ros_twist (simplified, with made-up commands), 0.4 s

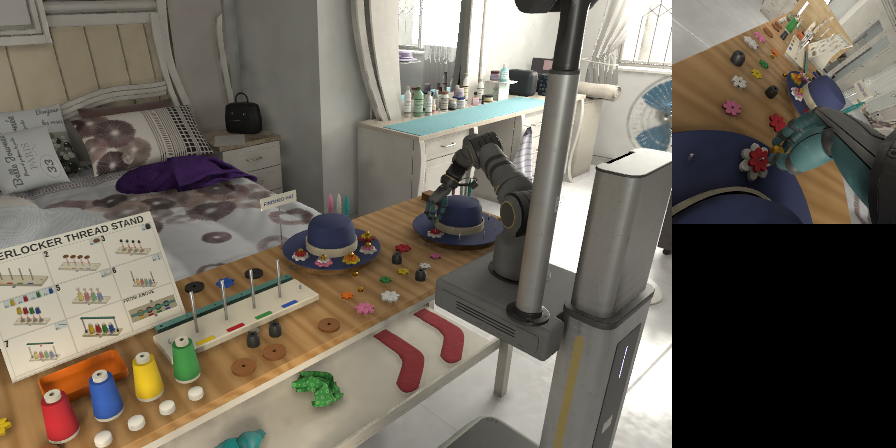R 503 -213 95, -1 0 -100, 26 97 0, 9, tips 12 28 104, 20 49 105, 4 50 105. Base. Camera -521 1059 784, 71 -58 -40, -64 -77 -2

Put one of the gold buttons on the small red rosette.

twist: {linear: {x: 0.000, y: 0.000, z: -0.016}, angular: {x: 0.00, y: 0.00, z: 0.00}}
gripper: {position: 0.000}
thumb: {thumb_x: 0.000, thumb_y: 0.000, thumb_z: 0.000}
index: {index_x: 0.000, index_y: 0.000, index_z: 0.000}
middle: {middle_x: 0.000, middle_y: 0.000, middle_z: 0.000}
cmd_vel: {linear: {x: 0.000, y: 0.000}, angular: {z: 0.000}}
